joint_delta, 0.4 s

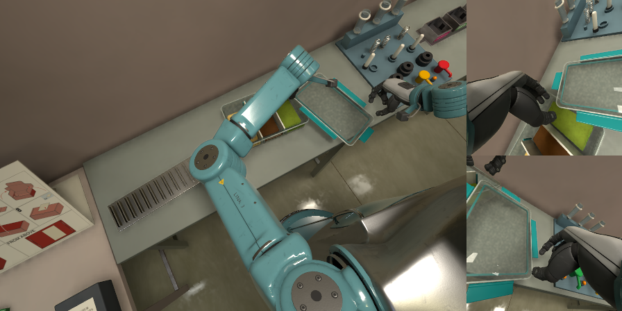R joints 78 64 -108 134 17 -68 104, 401 -230 57, 3 12 -99, 99 -17 1, 11, tips 15 24 124, 21 69 125, 5 31 75. L joints 68 15 -69 88 42 -77 43, 532 1 98, -13 3 -99, -91 40 13, 30, tips 15 -24 124, 21 -69 126, 4 -69 125. Torso joints 311. Base. Camera 164 293 786, 33 -7 -94, -36 -93 -5

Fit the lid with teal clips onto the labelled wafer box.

R441567498481434615570501t500500500i501500500m500504493 L513466495446522509452499t500500500i500500500m501500500
